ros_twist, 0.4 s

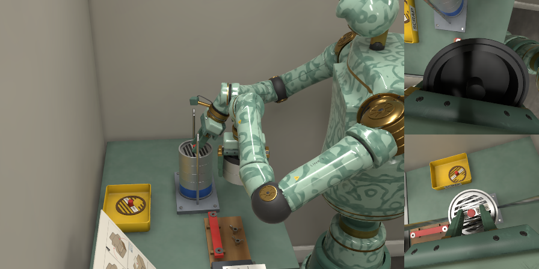R 535 -99 194, 50 9 -86, 19 -98 0, 36. L 380 98 242, 1 -4 -100, -100 -9 -1, 109. Base. Camera 372 1229 1043, 9 -85 -52, -99 -11 1

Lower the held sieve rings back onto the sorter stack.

right_twist: {linear: {x: 0.015, y: -0.013, z: 0.074}, angular: {x: -0.07, y: 0.04, z: 0.11}}
right_gripper: {position: 0.036}
left_twist: {linear: {x: 0.004, y: -0.022, z: -0.001}, angular: {x: 0.00, y: 0.00, z: 0.00}}
left_gripper: {position: 0.100}
cmd_vel: {linear: {x: 0.000, y: 0.000}, angular: {z: 0.000}}
